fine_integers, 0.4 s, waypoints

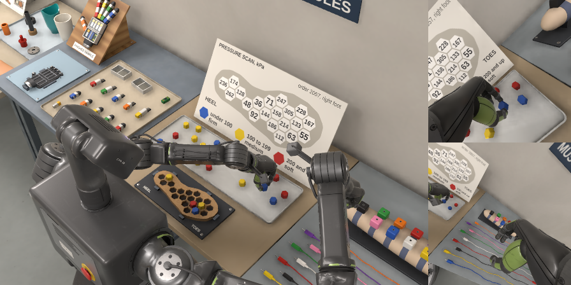R 424 -333 359, -18 3 -98, 98 -2 -18, 38, tips 15 21 124, 24 73 125, 6 73 125, -10 40 66, -21 39 59. L 577 -10 48, 0 0 -100, -99 12 0, 7, tips 15 -31 124, 15 -61 126, 7 -44 70, -10 -41 62, -22 -39 56. Base. Camera -285 -708 1373, 48 51 -71, 70 -71 -4
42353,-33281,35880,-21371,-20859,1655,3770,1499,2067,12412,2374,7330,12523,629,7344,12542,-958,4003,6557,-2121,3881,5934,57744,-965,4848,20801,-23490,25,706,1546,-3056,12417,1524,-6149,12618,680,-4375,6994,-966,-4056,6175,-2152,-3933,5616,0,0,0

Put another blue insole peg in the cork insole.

42338,-33249,35911,-21377,-20869,1649,3761,1499,2081,12411,2347,7387,12503,620,7348,12511,-964,4032,6528,-2098,3889,5899,52049,1259,6616,21242,-23026,-58,0,1598,-3677,12279,1669,-5466,12421,680,-4376,6794,-966,-4156,6075,-2152,-4033,5516,-1,-1,-2
